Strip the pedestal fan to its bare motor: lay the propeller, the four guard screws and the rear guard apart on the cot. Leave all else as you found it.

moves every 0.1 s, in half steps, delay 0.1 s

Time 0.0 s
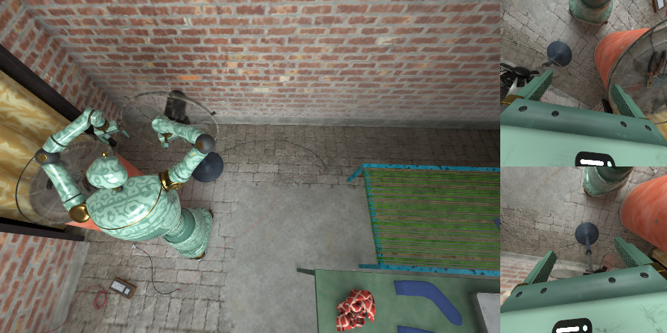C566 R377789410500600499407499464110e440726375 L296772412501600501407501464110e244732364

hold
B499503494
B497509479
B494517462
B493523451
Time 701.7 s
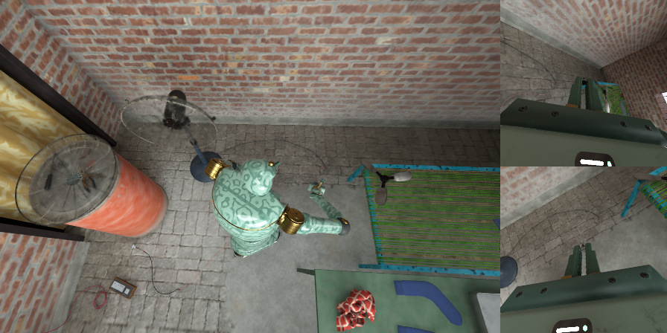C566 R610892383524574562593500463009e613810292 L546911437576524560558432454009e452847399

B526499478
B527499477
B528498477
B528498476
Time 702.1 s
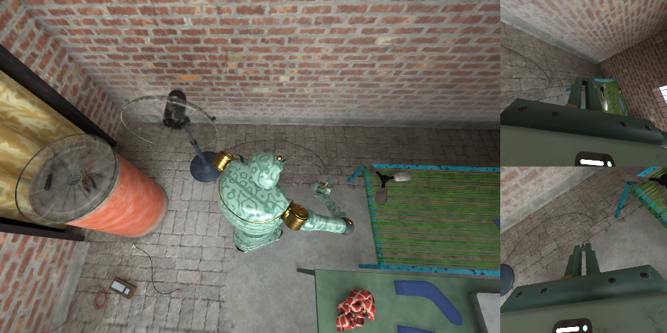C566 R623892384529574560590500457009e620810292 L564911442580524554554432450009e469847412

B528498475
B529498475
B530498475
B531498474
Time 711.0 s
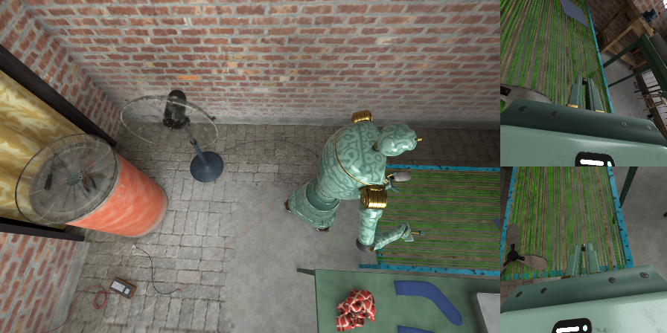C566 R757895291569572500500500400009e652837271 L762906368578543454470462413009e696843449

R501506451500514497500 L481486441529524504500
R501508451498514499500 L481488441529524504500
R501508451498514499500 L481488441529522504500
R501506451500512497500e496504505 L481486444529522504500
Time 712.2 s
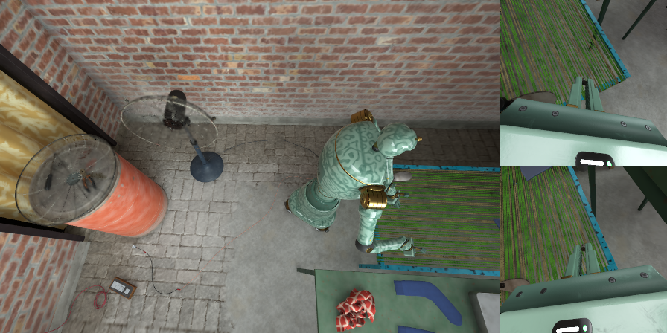C566 R758900267570569485478500402009e651838271 L753900340557569456439500421009e711830428

hold
R499500502 L499502502
R499506502e504498488 L499508502e502508501
R500518500e507502480 L500516500e503520502
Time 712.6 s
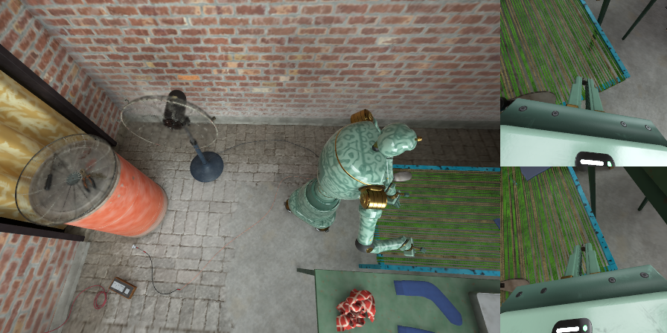C566 R758900267570569485478500402009e651838270 L753900340557569456439500420009e711831428

R501526498e508510479 L500526500e505532504
R500532500e509518481 L500534500e504542505
R499540502e507526483 L500540500499500502500e502548504
R499548502e509530487 L498548499e502552501
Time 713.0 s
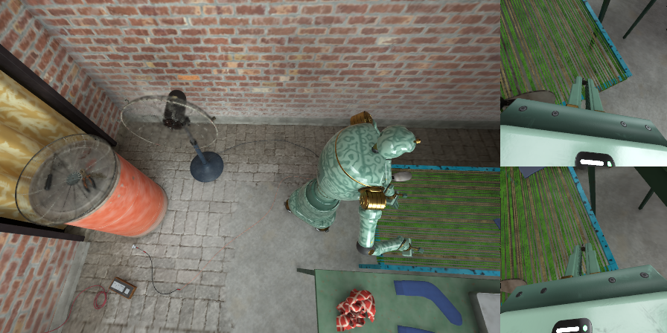C566 R758907267570570484478500402009e653842267 L753907340557569456439500420009e712839429

R500552500e510534490 L498552499e500554500
R498548499e510534490 L498548499e502552501
R500542500e507532490 L499542502e505550504
R500536500e505532489 L499536502e506548505
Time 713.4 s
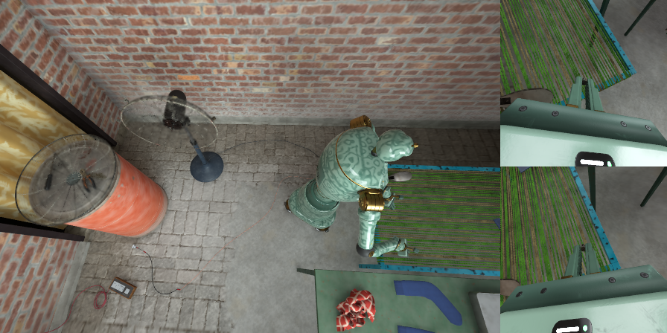C566 R758918267570570484478500402009e655849264 L752918340557570456439499420009e712851429

R499538502e504532491 L500538500e506548505
R499542502500498503500e506534492 L500542500e506548502
R500540500e506534492 L500540500e506548505
R500538500500500500500e504534491 L500536500502500501500e506550505
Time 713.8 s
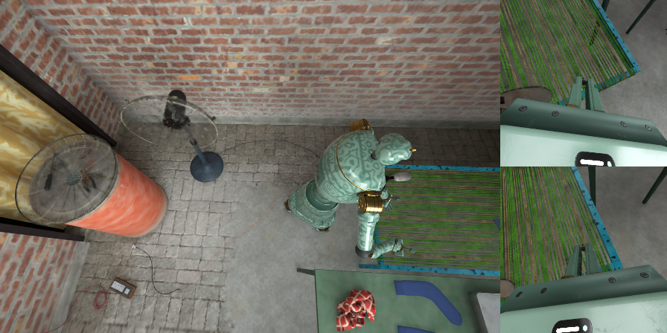C566 R758927267569570485479500402009e656856263 L752927340557570456439499420009e714861430

R499540502e504534491 L500540500e506550505
R497540500e504534491 L499542502e506552505
R500540500e506536492 L498542499e506552505
R500544500e506536492 L498542499e506552505
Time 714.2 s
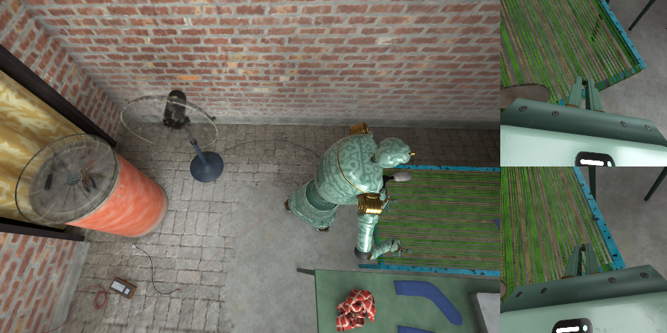C566 R758936267570570485479500402009e657864261 L752936340556570457439500420009e715872431

R500542500e506536492 L500540500e506552505
R500540500e506534492 L500540500e505552506
R499538502e504534491 L498540499e506552505
R499542502e506536492 L497544500e506554505
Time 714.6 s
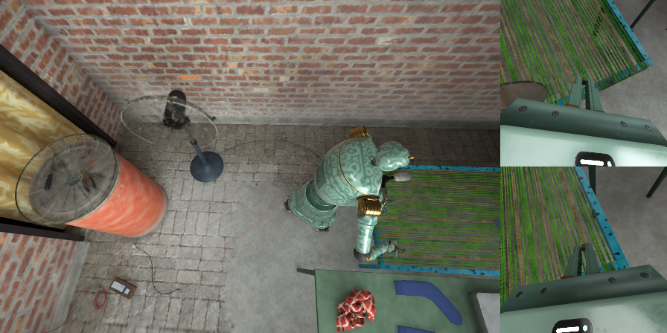C566 R758944267570570485479500402009e658870259 L752944340556570457439500420009e716881432

R500542500e506536492 L500542500e505554506
R500540500e506534492 L500540500e505554506
R498540499e506534492 L500540500e505554506
R500540500e506534492 L500540500e505554506
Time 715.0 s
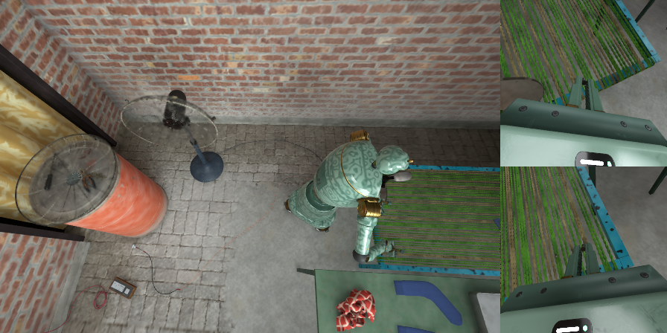C566 R758954267570570485479500402009e660879257 L752954340556570457439500420009e718896433

R500542500e507536493 L500542500e504554505
R500540500e507534493 L500540500e504554505
R500540500e509532491 L497540500e504554505
R502536501e510530490 L500536500498502499500e502554507
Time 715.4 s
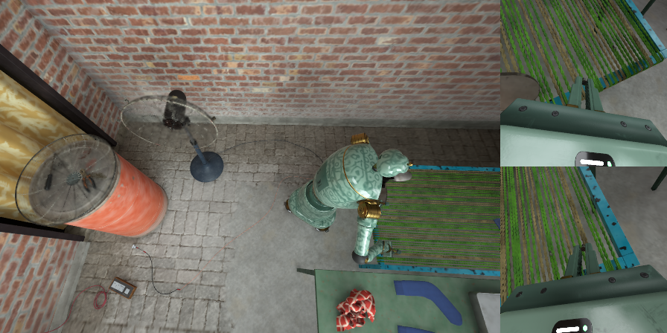C566 R758964267570570485478500402009e662887255 L752963340556570457440500420009e719908433

R502528501e508526489 L501528498e502552507
R500520500501500498500e507518488 L500522500e502546504
R500512500e507508490 L500512500e499530502
R500504500e505502496 L500504500500498497500e497512500
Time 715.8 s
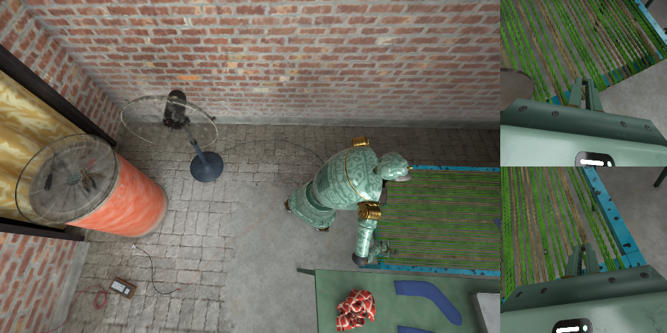C566 R758969267570570485478500402009e663890253 L753969340556570456439499421009e719916435

Re503500500 L500500500e497502498
R500500500 L499500502500500500500e498500499
hold
hold
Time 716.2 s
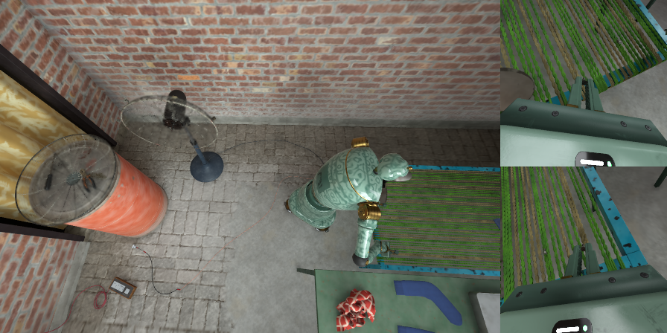C566 R758969267570570485479500402009e664890253 L753969340557569456439500420009e719917435

R497506500498502499500 L503508492
R497512500 L506514485
R500516500500504497500 L506514482
R500516500 L507514483
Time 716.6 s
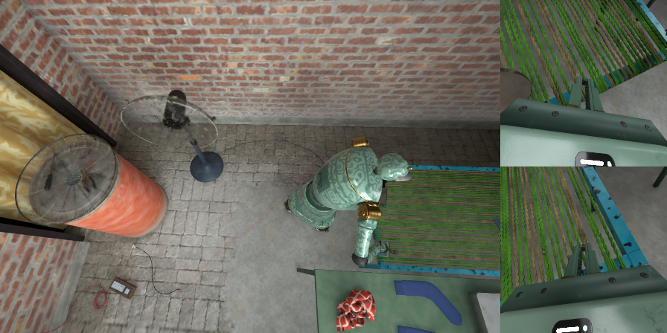C566 R758971267570569484477500403009e663893254 L754971338557569456439500421009e719917432

R498516499498504499500 L507514483
R499516502500504500500 L507514483
R500514500500504500500 L507514483500500497500
R498514499500504497500 L507514483
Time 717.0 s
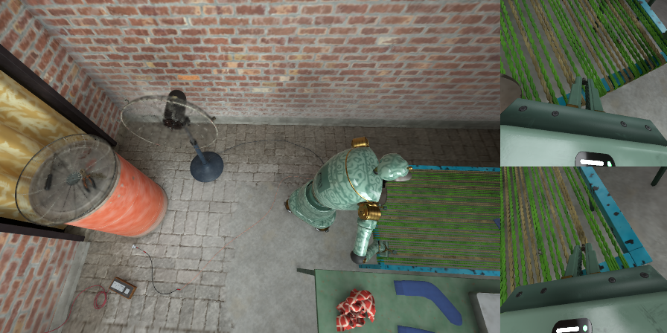C566 R758975267570569481474500403009e663896257 L756975334557569456439500421009e719916427

R498514499500504497500 L507514483
R499514502498504499500 L507514483
R499514502498504499500 L507514483
R498514499500504500500 L507514483
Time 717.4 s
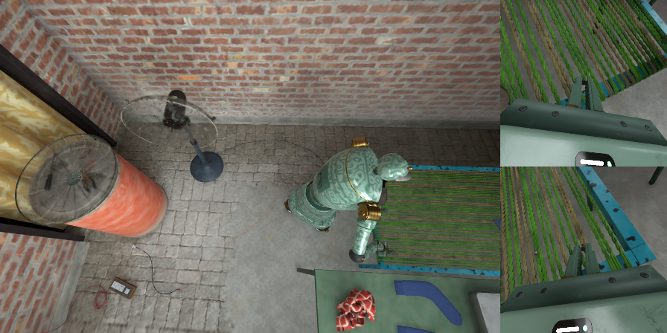C566 R758978267571567479471500404009e662900260 L757978330558569456439500421009e718915421

R498514499501504498500 L507514483
R500514500500504497500 L506514485
L503508490498502499500
R500502500
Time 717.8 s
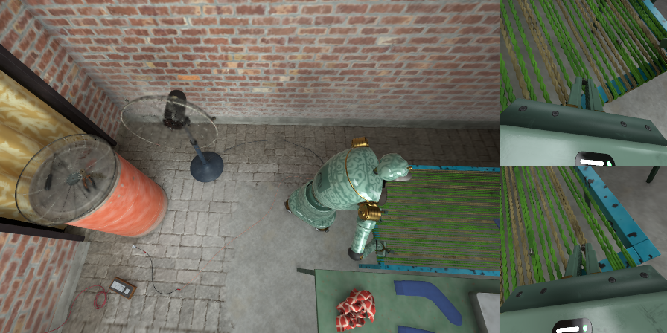C566 R758981267571567477469500405009e662902262 L759981327558569456439500421009e718914417

L500498500500500500500
L500498500
hold
hold
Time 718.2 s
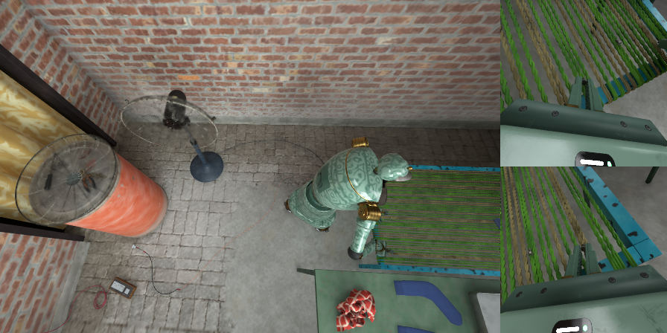C566 R758981267571567477469500405009e662903263 L759981327558568455439500421009e718914416

hold
hold
R500496500
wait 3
R498506499 L500506500
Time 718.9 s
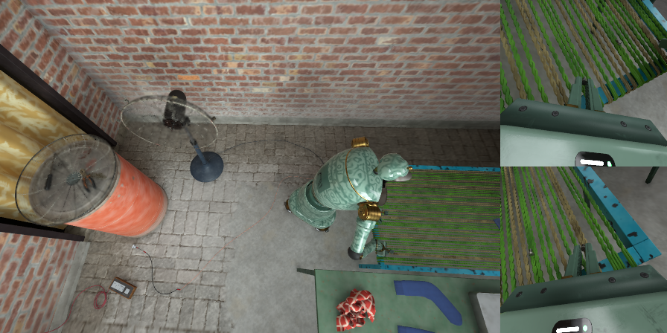C566 R758981266571567477469500405009e662903263 L759981327558568456439500421009e718914416

R498514496 L498512499
L498510499
hold
hold
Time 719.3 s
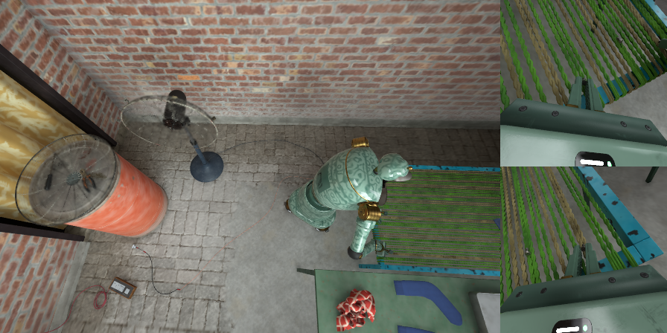C566 R758983266571566477469500405009e662904263 L759983327558568455439500421009e717914415

hold
R500502500 L500502500
R500506500 L500504500
hold
hold
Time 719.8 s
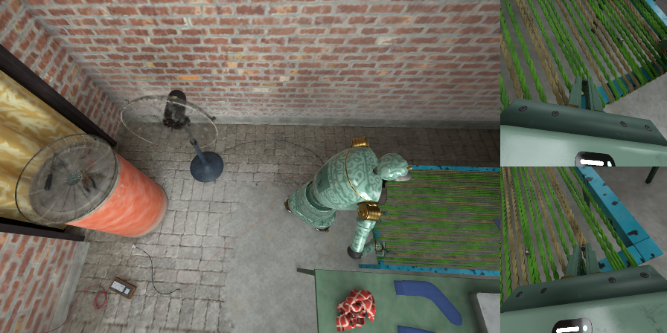C566 R758983266571566476469500405009e662904264 L759983327558568455439500421009e717914415

hold
hold
R501502498
R501500498
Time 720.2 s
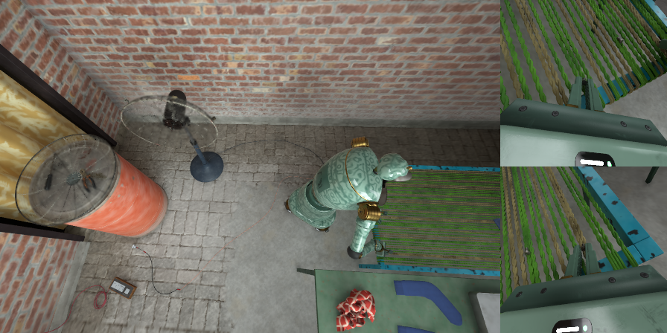C566 R758983266571566477469500405009e662904264 L759983327558568455439500421009e717914415

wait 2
R500498500
hold
R500500500500500500515 L500502500500500500515
R500500500
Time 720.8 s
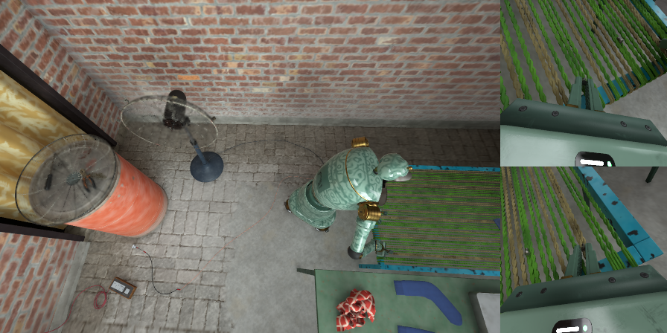C566 R758983266571567477469500405009e662904263 L759983327558568455439500421009e717914415

hold
L500502500
hold
hold
